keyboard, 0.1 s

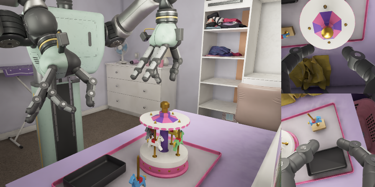R -137 127 443, 48 77 -41, -75 12 -65, 26, tips 0 -23 145, 23 101 131, 0 21 147, -23 101 131. L 73 88 589, 1 100 0, 75 -1 66, 42, tips 0 31 145, 23 -101 130, 0 -29 147, -23 -101 130. Camera 373, 0 23 97, 100 0 0

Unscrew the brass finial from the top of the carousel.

R> d1 w1 q1 x1 L> d1 x1
